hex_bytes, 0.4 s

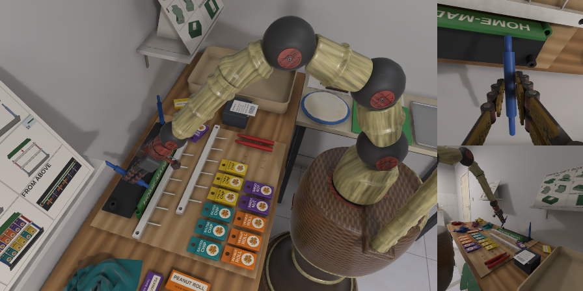R -278 900 633, -60 80 6, -10 0 -100, 19. Base. Camera 1832, 2 76 65, 100 -2 0

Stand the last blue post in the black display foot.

7DE8388187FE75D808FFF800800800
